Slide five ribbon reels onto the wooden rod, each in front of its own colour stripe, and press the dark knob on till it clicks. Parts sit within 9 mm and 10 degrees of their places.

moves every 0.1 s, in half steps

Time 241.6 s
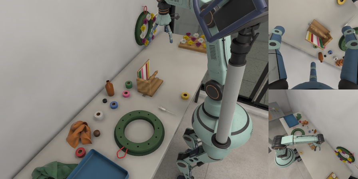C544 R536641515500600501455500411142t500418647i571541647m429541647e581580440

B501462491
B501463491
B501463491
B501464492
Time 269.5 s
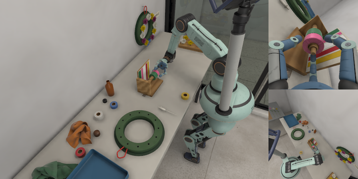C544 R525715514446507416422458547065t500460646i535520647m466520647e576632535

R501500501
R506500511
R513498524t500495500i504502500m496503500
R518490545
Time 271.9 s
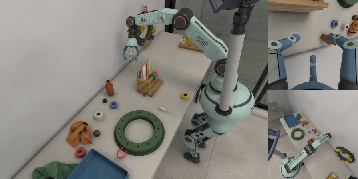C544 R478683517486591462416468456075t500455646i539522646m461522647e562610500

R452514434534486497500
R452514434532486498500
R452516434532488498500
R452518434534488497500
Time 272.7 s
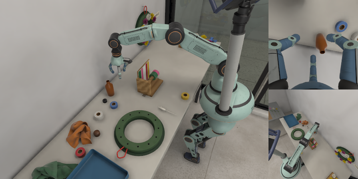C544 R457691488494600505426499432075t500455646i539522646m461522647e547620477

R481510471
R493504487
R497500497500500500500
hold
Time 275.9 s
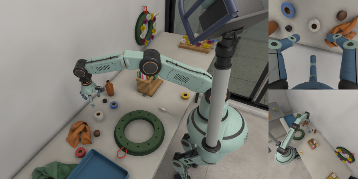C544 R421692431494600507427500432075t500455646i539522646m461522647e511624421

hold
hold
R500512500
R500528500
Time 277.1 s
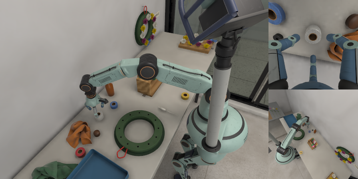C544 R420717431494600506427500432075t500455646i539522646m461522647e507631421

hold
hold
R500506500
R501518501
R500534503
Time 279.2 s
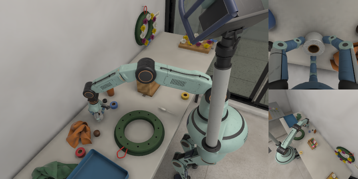C544 R420731431494600506427500432050t500469646i529517647m471517646e505637422

R500488500
R504472501m519488492
R520452502497502500500
R540436505494502500500
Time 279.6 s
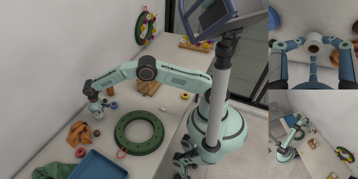C544 R422725432494600506426499432049t500469646i529517646m471516646e507632422

R562434510486506500500
R579440513476510502500
R587448514470512502500
R587452514468514502500
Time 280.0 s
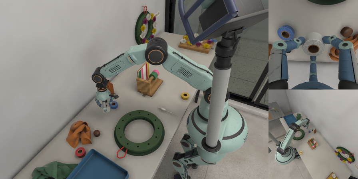C544 R438712434491599491422488438049t500469646i529517646m471516646e521611428

R584458514466514503500
R584460514465514502500
R585462515465514502500
R587464517465514502500
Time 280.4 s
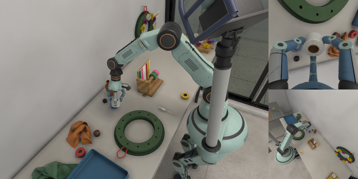C544 R457702436486593467417471452049t500469646i529517646m471516646e536598434

R587466517465514502500
R588468518463514503500
R588470518465514505500
R588474521466514503500
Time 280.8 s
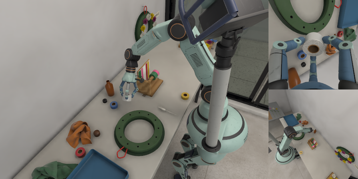C544 R476695439478581446414458471049t500469646i529517646m471516646e549590439

R590480522465514502500
R590484525465514502500
R590488528466514503500
R588494530466512503500
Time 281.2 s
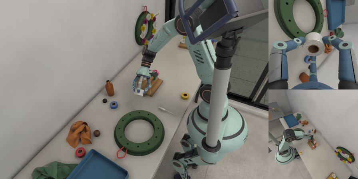C544 R496691444469564430414450493049t500469646i529517646m471516646e557588444

R590502531465512502500
R588510535465514502500
R586518538466514503500
R581528542466514503500
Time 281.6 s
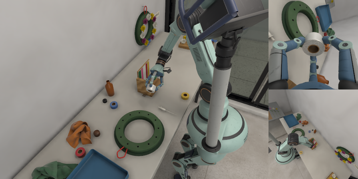C544 R515692451458543420416448516049t500469646i529517646m471516646e561592457

R576538545466512503500
R573546548466512503500
R565554548466512503500
R557562550468512502500
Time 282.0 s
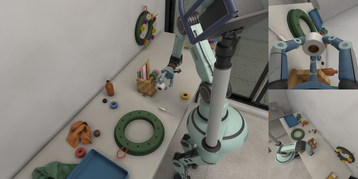C544 R529699460450523417420452535049t500469646i529517646m471516646e566608480

R548568549476510502500
R538564542484506502500
R526550531492504500500
R513530518
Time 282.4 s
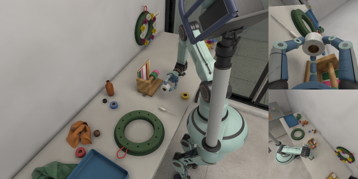C544 R539713471444508418423458548049t500469646i529517646m471516646e572627494

R504514507500500500500
R501504501
hold
hold
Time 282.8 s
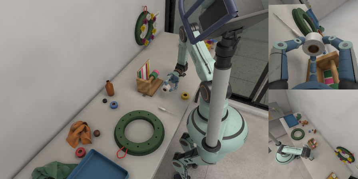C544 R540715472444507418424457548049t500469646i529517646m471516646e573629495

hold
B500497500
B500493500
B500488500
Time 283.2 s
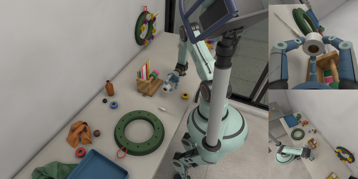C544 R541715473444508418423458548049t500469646i529517646m471516646e573628496

B500484500
B500480500
B500476500
B500472500
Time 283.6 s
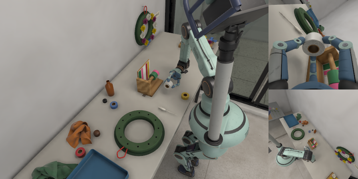C544 R546715481444508418423458548049t500469646i529517646m471516646e578628504

B500469500
B500467500
B499465500
B499463500
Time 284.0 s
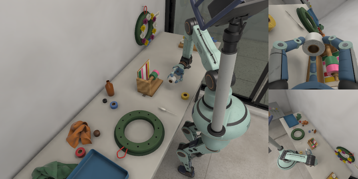C544 R554715494444508418423458548049t500469646i529517646m471516646e586628516

B500464500
B500464500
B500464500
B500466500
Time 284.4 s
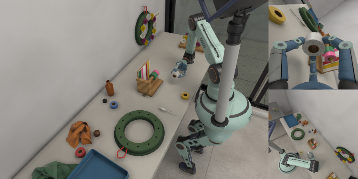C544 R563715508444508418423458548049t500469646i529517646m471516646e594628530

B500468500
B500471500
B500473500
B500477500
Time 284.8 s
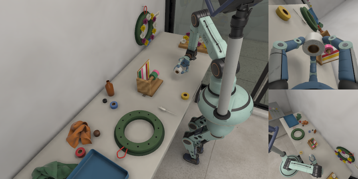C544 R569715519444508418423458548049t500469646i529517646m471516646e601628541

B500480500
B500485500
B500490500
B500495500
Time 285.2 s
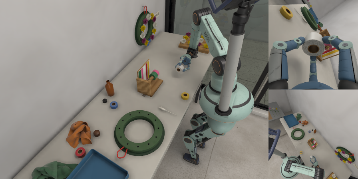C544 R573715524444507418423458548049t500469646i529517646m471516646e605628547

hold
hold
hold
hold
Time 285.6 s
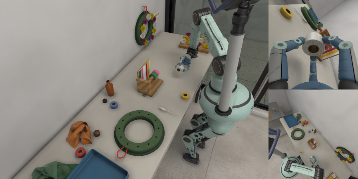C544 R573715523444508418423458548049t500469646i529517646m471516646e605628547

hold
R497498509
R490494521
R479490539
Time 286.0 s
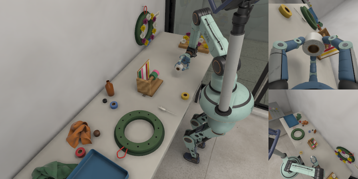C544 R571714527444508418423458548049t500469646i529517646m471516646e605629547

R468486553
R456484563
R443488567
R432496559
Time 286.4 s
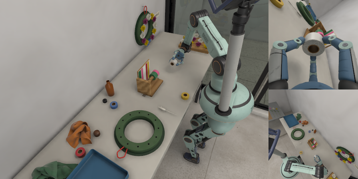C544 R561711541444508417423458548049t500469646i529517646m471516646e601632548

R423502548
R424510524500502500500
R435518501
R456518491
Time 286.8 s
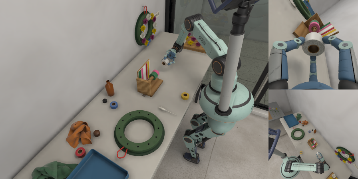C544 R546714545444508417423458548049t500469646i529517646m471516646e593638547

R477512486
R490506490
hold
hold
hold
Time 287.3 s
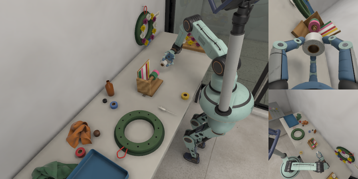C544 R543715543444508418423458548049t500469646i529517646m471516646e591639547

R494500492
R485500478
R472500457500498500500
R462500441m519487492
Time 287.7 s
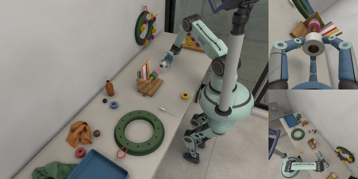C544 R540715538444508417423458548049t500469646i529517646m471516646e588637545

R458502434
R461500437
R468500447
R475500459
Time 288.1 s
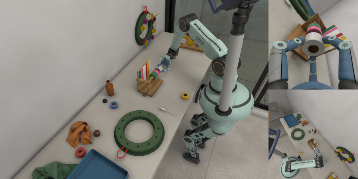C544 R532715525444508417423458548049t500469646i529517646m471516646e581633540

R481500468
R481500471
R480500469
R480500469
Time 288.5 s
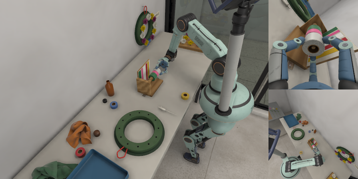C544 R527715517444508417423457548049t500469646i529517646m471516646e577632537

R484500473
R487500479
R494500489
hold
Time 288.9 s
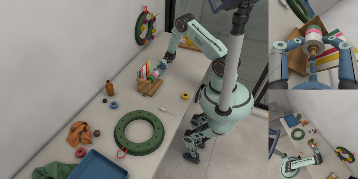C544 R524715513444508417423458548049t500469646i529517646m471516646e575631534

R500500500i480488491m519488492
hold
R500500500500498500500t500512496i485491494m515491495
Rt500504499i495497499m505497499
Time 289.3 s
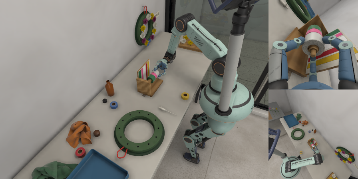C544 R524715513445508417423458548049t500469646i528516646m471516646e575631534

Rt500499500i501501500m499500500
Rt500497500i503502500m497501500
Rt500495500i504503500m496502500
Rt500492500i506504500m494504500
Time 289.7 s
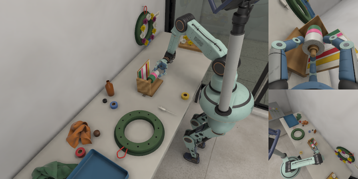C544 R524715513445508417423458547056t500465646i531518646m468517647e575631534

Ri504502500m496503500
Rt500496500
R501500501
R506500511
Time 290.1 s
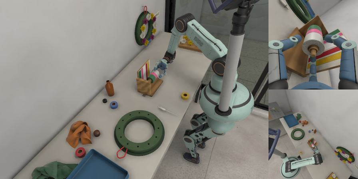C544 R524715513445508417423458547066t500459646i535520646m464520647e575631534

R515498525t500495500i504502500m496503500
R528496549
R535488567t500496500i504502500
R524464570506498500500
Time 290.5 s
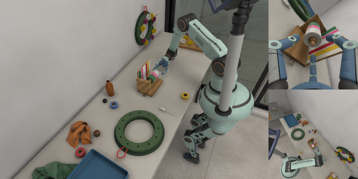C544 R530714523445508417423458547074t500455646i538522646m461522647e580632538

R505436564514496497500
R481412546523492494500
R464402526530490492500
R454402511534488494500
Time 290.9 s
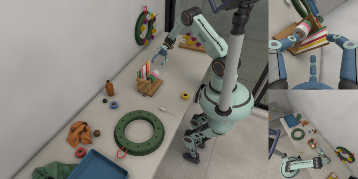C544 R527697533450523416419454536075t500455646i539522646m461523647e584619533

R448400502534488494500
R443404495534488494500
R438408487534488494500
R429418473534488494500
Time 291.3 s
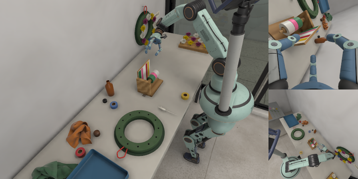C544 R517679533459545421414452518075t500455646i539522646m461523647e583605519

R424432460534488494500
R420452445534488494500
R420472434534490494500
R422494425535490492500
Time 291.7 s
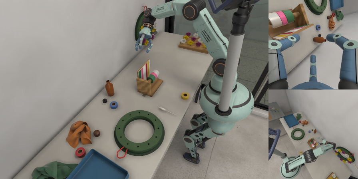C544 R498666522470568434411455495075t500455646i539522646m461523647e578599506

R428510419535488492500
R432524418535488495500
R438534418535488495500
R443542418534488494500
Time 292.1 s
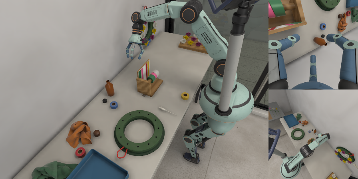C544 R483671504479585452410464475075t500455646i539522646m461523647e571599495

R446550415535488492500
R449552417534490494500
R452556417534490494500
R455560420534488494500
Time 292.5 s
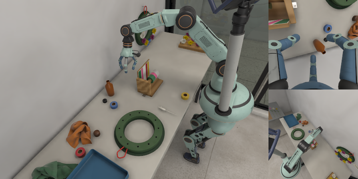C544 R472683487488596475411478460075t500455646i539522646m461523647e561603483

R456562422535488492500
R459564422534488494500
R460568420532490495500
R462568424525492497500
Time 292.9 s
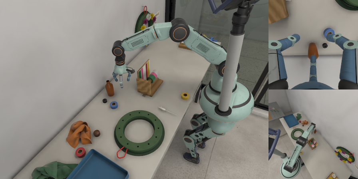C544 R463697470495600499414495449075t500455646i539522646m461523647e550613470

R463568426517494497500
R466564431
R471560438503500500500
R481544456
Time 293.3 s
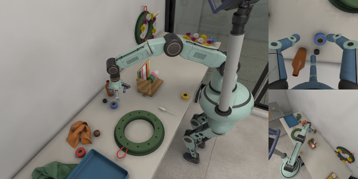C544 R455712455497600507416501446075t500455646i539522646m461523647e541628460

R488526475
R494510489
hold
hold
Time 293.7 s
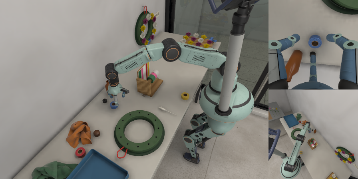C544 R453715451496600507416501446075t500455646i539522646m461523647e539632458

hold
B500501500
B500503500
B500506500
B500510500
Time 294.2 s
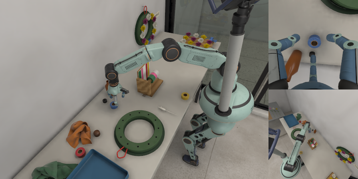C544 R453715450496600507416501446075t500455646i539522646m461523647e539632457

B500513500
B500516500
B500519500
B499521500
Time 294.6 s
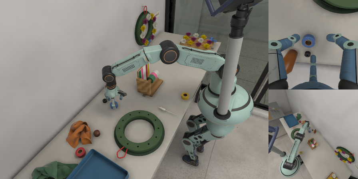C544 R449715444496600507416501446075t500455646i539522646m461523647e535632451

B499524500
B500527500
B500529500
B500531500
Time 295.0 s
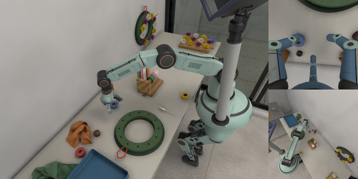C544 R443715434496600507416501446075t500455646i539522646m461523647e529632441

B499533501
B499535501
B500535500
B500537500
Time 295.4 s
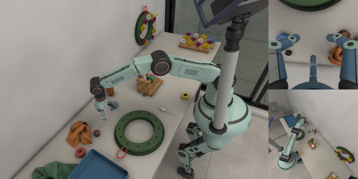C544 R436715421496600507416501446075t500455646i539522646m461523647e521632428

B500538500
B499538500
B499539500
B499538500
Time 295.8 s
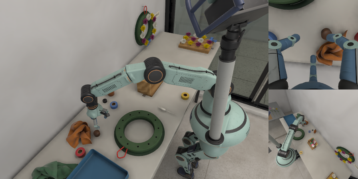C544 R428715408496600507416501446075t500455646i539522646m461523647e513632413

B500538500
B500538500
B500537500
B499536501
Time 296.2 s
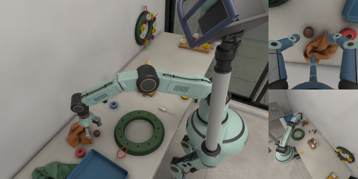C544 R418715392496600507416501446075t500455646i539522646m461523647e504632399

B499534501
B500532500
B500530500
B500528500
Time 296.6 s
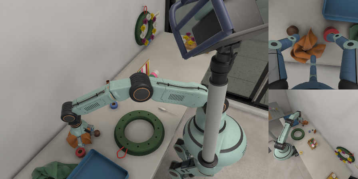C544 R410715379496600507416501446075t500455646i539522646m461523647e496632386

B499526500
B499524500
B500521500
B500518500
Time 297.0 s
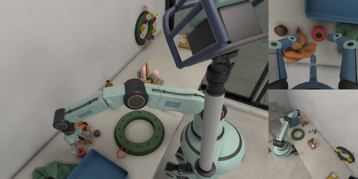C544 R405715370496600507416501446075t500455646i539522646m461523647e491632377

B500515500
B500513500
B500509500
B500506500
